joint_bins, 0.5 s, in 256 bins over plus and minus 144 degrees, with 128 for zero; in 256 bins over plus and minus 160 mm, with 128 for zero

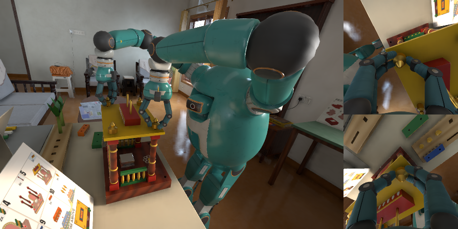R joints 122 49 -99 82 -63 83 2, 521 -119 297, -1 -2 -100, -64 -76 2, 18, tips 0 -18 145, 12 16 146, -12 17 147. L joints 118 62 -86 118 -68 82 56, 377 114 295, 0 0 -100, 93 -38 0, 18, tips 0 18 145, 12 -17 146, -12 -18 147. Torso joints 470. Base. Camera 541 579 539, -40 -83 -38, -92 38 12

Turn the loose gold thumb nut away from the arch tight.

132 128 122 128 133 124 177 6 128 128 128 128 128 128 128 128 128 123 128 134 128 126 132 75 7 128 128 128 128 128 128 128 128 128 128 128 128 128
